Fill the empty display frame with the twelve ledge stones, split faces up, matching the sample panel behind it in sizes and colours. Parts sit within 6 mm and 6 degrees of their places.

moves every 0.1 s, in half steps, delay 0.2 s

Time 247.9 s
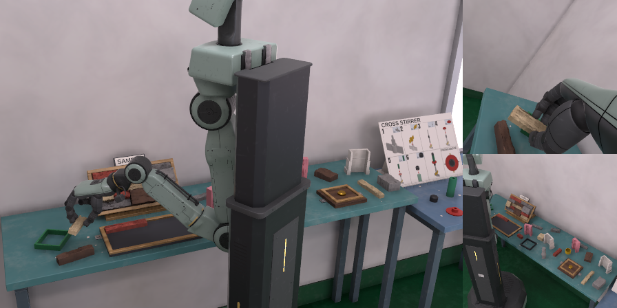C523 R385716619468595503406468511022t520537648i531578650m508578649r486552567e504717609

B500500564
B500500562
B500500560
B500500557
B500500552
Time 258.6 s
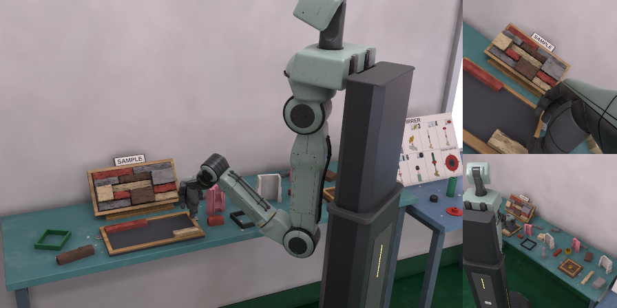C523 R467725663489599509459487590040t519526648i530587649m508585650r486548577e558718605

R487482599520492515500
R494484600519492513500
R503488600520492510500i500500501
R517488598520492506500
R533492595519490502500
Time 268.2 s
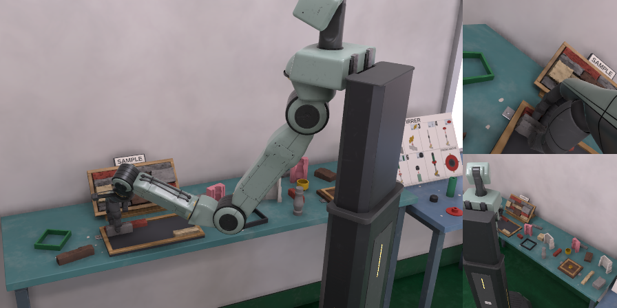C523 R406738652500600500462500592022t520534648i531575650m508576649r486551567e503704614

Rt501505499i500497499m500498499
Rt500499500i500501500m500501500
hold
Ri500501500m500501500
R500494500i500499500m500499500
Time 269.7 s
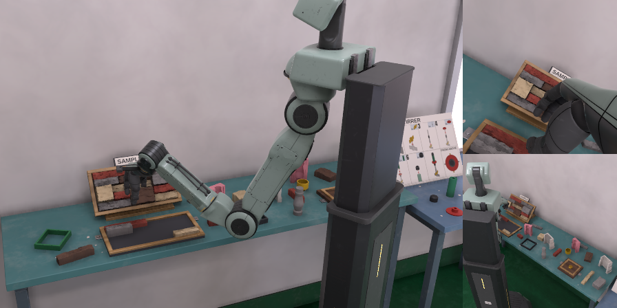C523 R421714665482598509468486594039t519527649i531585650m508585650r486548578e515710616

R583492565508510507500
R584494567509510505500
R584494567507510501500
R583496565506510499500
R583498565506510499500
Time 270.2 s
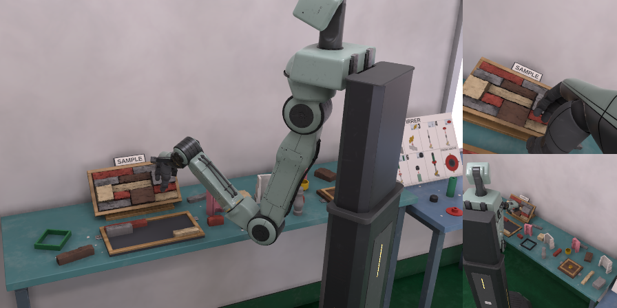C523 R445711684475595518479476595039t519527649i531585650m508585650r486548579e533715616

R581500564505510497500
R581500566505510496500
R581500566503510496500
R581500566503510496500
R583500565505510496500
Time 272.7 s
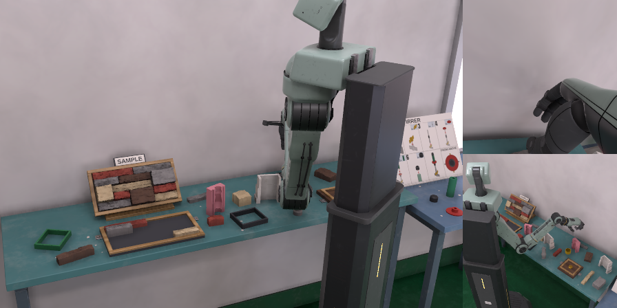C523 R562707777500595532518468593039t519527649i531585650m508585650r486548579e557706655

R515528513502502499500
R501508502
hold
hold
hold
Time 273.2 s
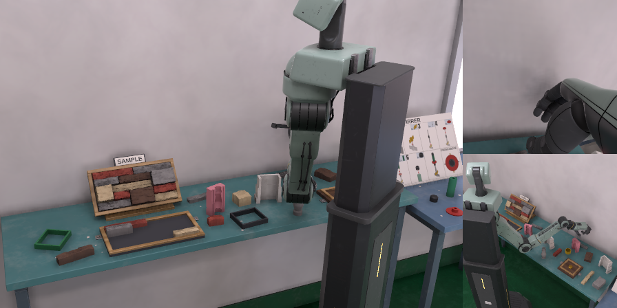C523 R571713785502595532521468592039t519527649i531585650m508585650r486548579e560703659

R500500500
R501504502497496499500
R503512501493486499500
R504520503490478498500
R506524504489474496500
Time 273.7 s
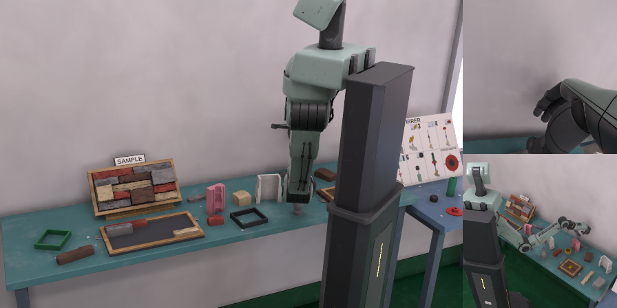C523 R571714785502595531518469593039t519527649i531585650m508585650r486548579e560703659

R506528504488472497500
R504528503486472498500
R506528504487472495500
R506528504487470495500
R506528504486470498500
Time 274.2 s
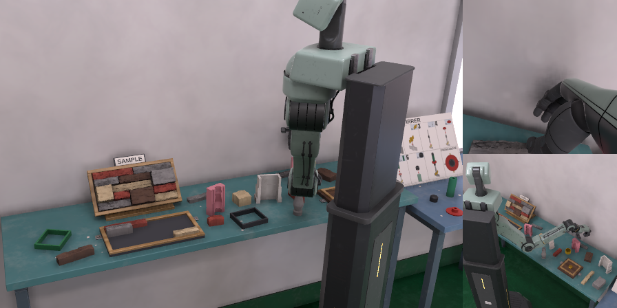C523 R572722785499598519493481598039t519527649i531585650m508585650r486548579e565700664

R504526505486472498500
R504528505488472497500
R505528502488472497500
R505536502488474497500
R504548503492480497500
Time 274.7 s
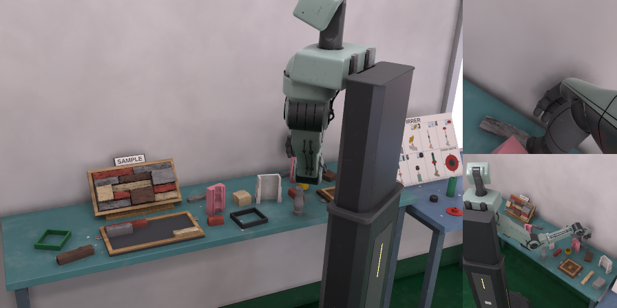C523 R573730786499600506464494593039t519527649i531585650m508585650r486548579e570692673

R501550502495488498500
R500542500
R499528498
R499516498
R500506500t500504500i500495500m500497500
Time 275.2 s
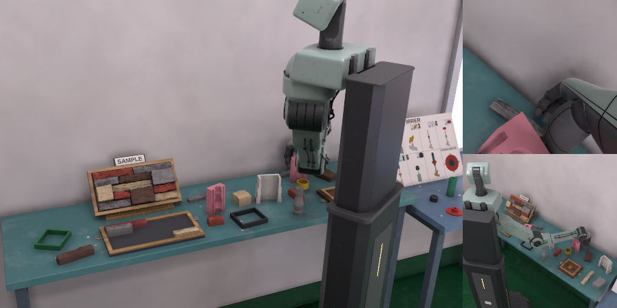C523 R574742786500600499452501588039t519527649i531585650m508585650r486548579e572686679

R500504500t500505500i500494500m500495500
Rt500505500i500494500m500495500
Rt500504500i500494500m500495500
Rt500504500i500498500m500495500
Rt500504500m500495500
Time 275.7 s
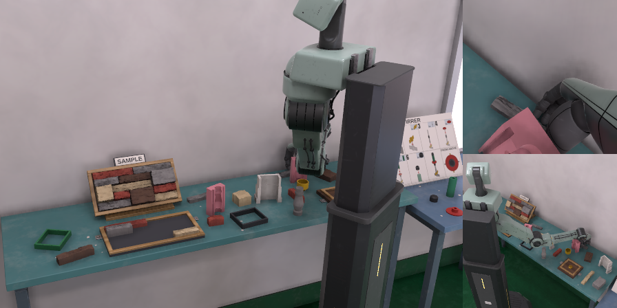C523 R574743786500600500453500588029t520532649i531580650m508580650r486548579e572686678

Rt500499500m500498500
Rt500508498i499493498m500497498r500500499
Rt501517495i499489497m500493497r500500497
Rt502524493i498487497m499490496r500500496
Ri498488497
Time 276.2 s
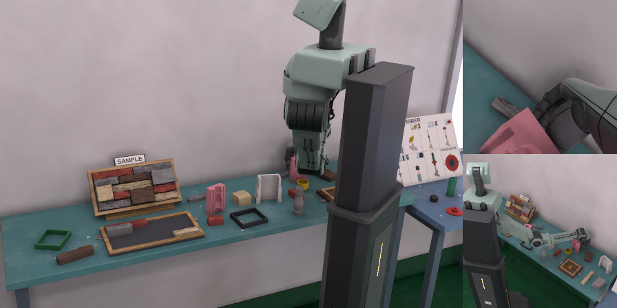C523 R574743786500600500453500588024t520533649i531577650m508577650r486548579e572686678

R499488498i498488496m499490496r500500497
R499468498503500501500r500500497
R499442498506500499500r500501497
R497420493506500499500t503523493r500501497
R489406485509500500500
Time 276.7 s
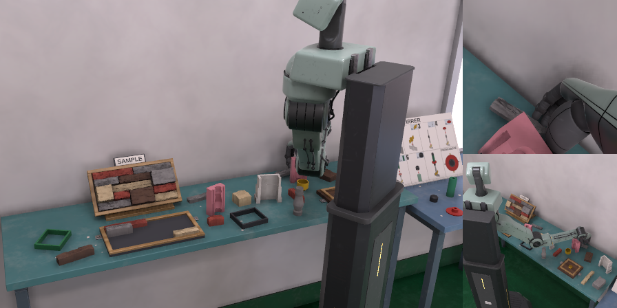C523 R574739786500600501453499588022t519535649i531576650m508576649r486548573e572687678

R482404475511500499500r500501497
R474412464511500499500
R467424454512500501500
R460434443514500502500r500501498
R455448433514500502500
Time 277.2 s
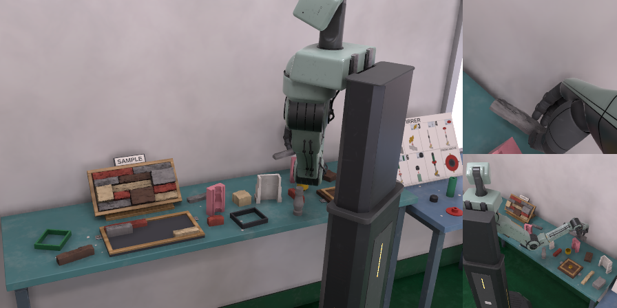C523 R569714779501599512453490588022t519535649i531576650m508576649r486550569e570692672

R450460426514500502500
R443470421514500502500
R437476417512500503500
R435480413509500505500
R433482414507500506500
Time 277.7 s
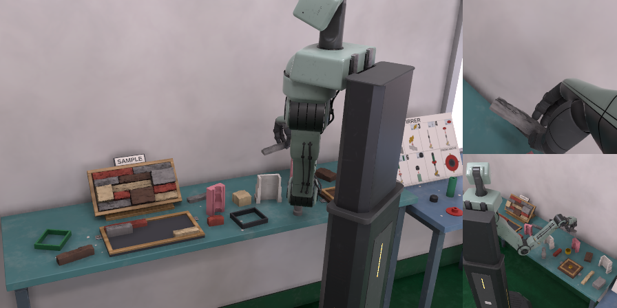C523 R556702760500596527454476585022t519535649i531576650m508576649r486551568e564705656

R432488417505500506500
R431492418503500505500
R429494418500500504500
R428498421496498506500
R425500425494498507500
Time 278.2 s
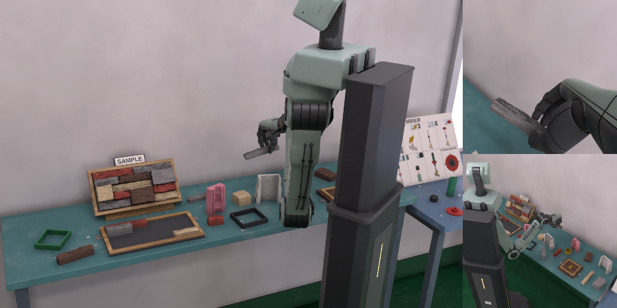C523 R537698737496594533455468584022t519535649i531576650m508576649r486551568e556714636

R422500428494500507500
R418500433494500507500
R413500437492500506500
R409500443489500505500
R409500448489498505500
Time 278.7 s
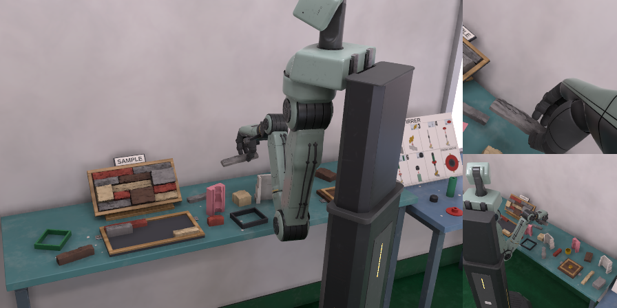C523 R515698717491595530457469585022t519535649i531576650m508576649r486551568e551717622

R407502453491498504500
R405504454490500502500
R406508451489500501500
R408512450491500500500
R409520448493500499500
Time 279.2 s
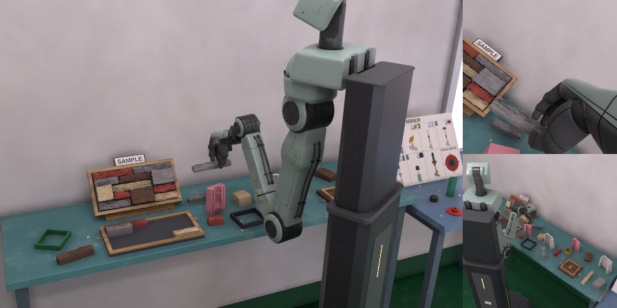C523 R489699702489597521458476588022t519535649i531576650m508576649r486551568e545717621

R413526446493500499500
R417534446494500496500
R422544446496500495500
R432562454496500495500
R445576464496500497500
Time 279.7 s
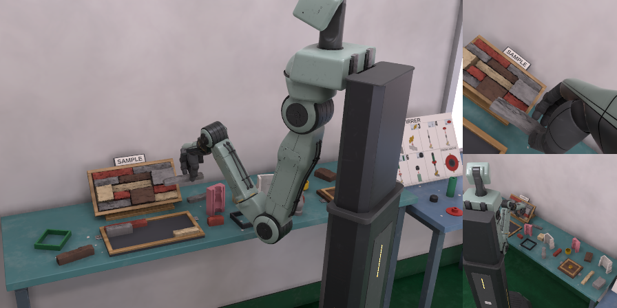C523 R464707687492599515458483589022t519535649i531576650m508576649r486551568e537716619

R464586475497500499500
R480588485
R492574493
R499554498
R503530501
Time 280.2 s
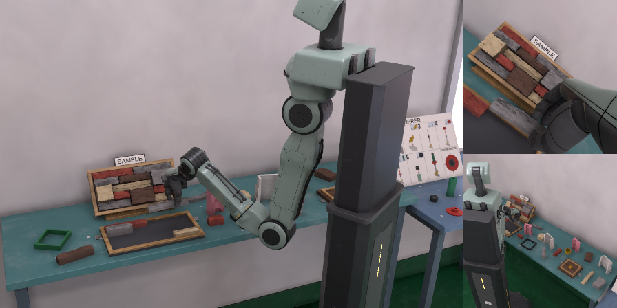C523 R453729679495599513458486590022t519535649i531576650m508576649r486551568e540717613

hold
R500500500
hold
R500500500497500499500
R500502504489502496500
R499506507483504492500
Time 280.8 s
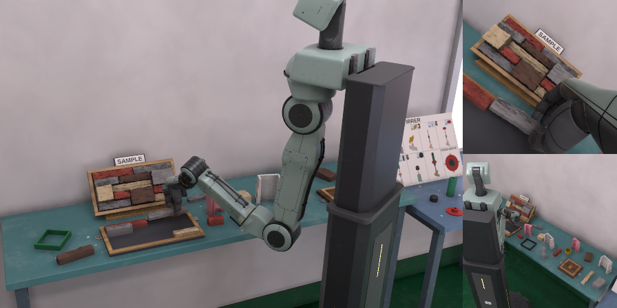C523 R453734679494599513458486590022t519535649i531576650m508576649r486551568e543718612

R497508508481504491500
R497510504487502495500
R500508500
R501508497
R497508499
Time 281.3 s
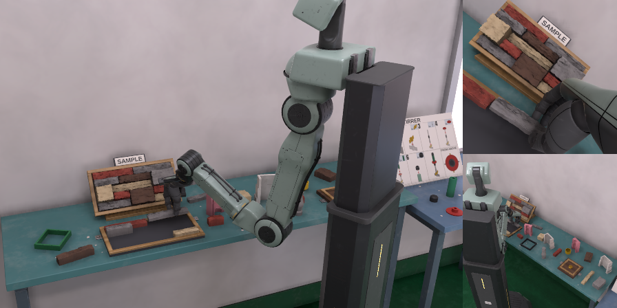C523 R453737680500600500460500592022t519535649i531576650m508576649r486551568e537716616

R497510499
R498510501
R499506503
R499504503
R499502503
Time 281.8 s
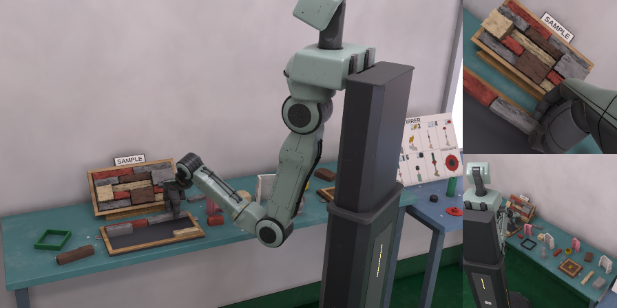C523 R452740680500600500460500592022t519535649i531576650m508576649r486551568e538716615

Rt504523493m500491497r500501500
hold
hold
R500500500t502514496i499493498m500494498
R500502500t500502500i500499500m500499500
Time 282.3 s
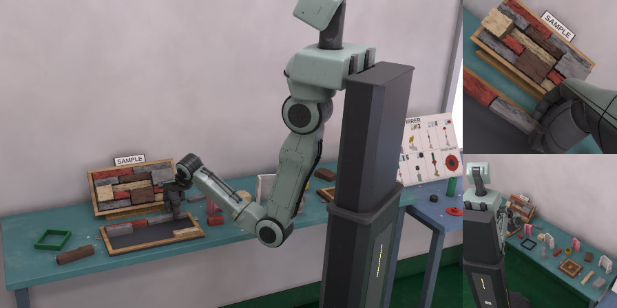C523 R452740680500600500460500592022t519534649i531576650m508576649r486552567e538716615

Rt500499500i500501500m500501500
hold
Rt500500499i500501500m500501500
R500496500t500502500i500499500m500499500
R501470502502500504500t500499500i500502500m500502500
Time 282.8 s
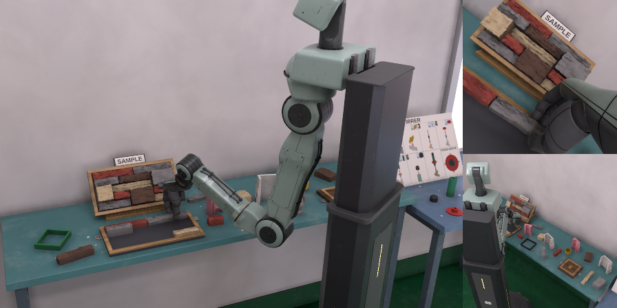C523 R452740680500600500460500592026t519532649i531577650m508577650r486552567e538716615

R505442506506502508500t500495500i500507500m500506500r500499502
R519428522512506512500t500494500i500508500m500508500r500497507
R535428541515510513500r500497508
R548442561516514515500r500498508
R555458576516518515500r500500505
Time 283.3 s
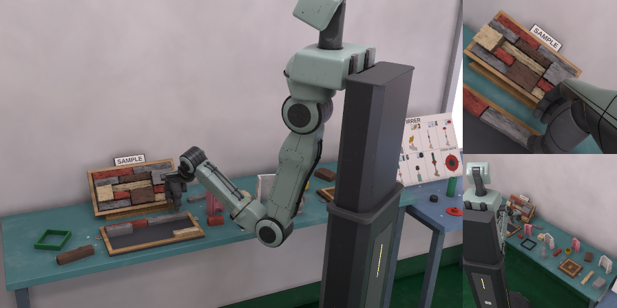C523 R454730683494600505462493592035t519528649i531583650m508583650r486550570e538716616

R560468580516520515500r500500504
R561470579518520514500
R566472575517520512500
R572476570516522510500
R579482565512522507500
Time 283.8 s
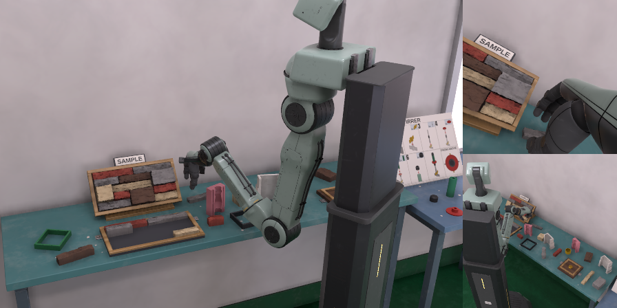C523 R468717703482596522480475595039t519527649i531585650m508585650r486548579e543717616

R585484559511520506500
R589486553509520505500
R591490548507520501500
R595494544506520499500
R598496540504520500500
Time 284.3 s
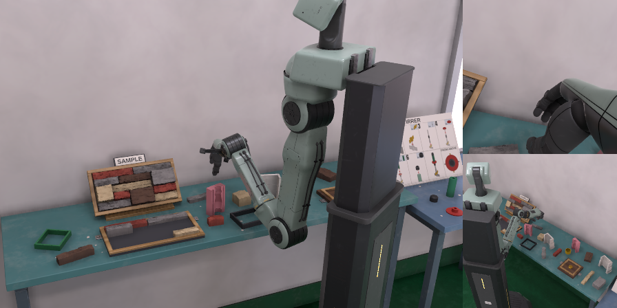C523 R491711721480591535501464593039t519527649i531585650m508585650r486548580e548718615

R600498535504520498500
R598500531503520496500
R599500529502520495500
R600500526500520496500
R601500523501520497500
